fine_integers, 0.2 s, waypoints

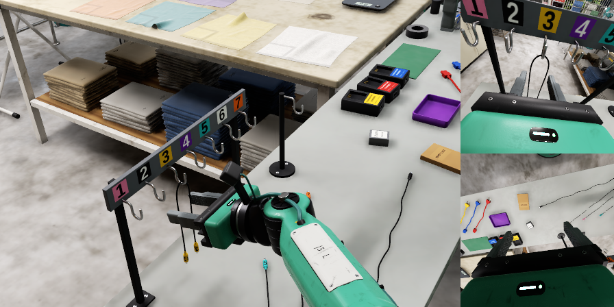R 642 -261 1178, 0 0 -100, 0 100 0, 110. L 896 239 963, 96 0 -27, 0 -100 0, 45. Camera 416 724 1529, 51 -65 -57, -81 -58 -6
64247,-26090,117751,-6,-31399,6,11000,89579,23903,96256,-25054,-28,-18899,4501

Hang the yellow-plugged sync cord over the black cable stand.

64214,-26012,117744,-8,-31407,5,11000,90011,23884,96359,-25051,-176,-18859,4502
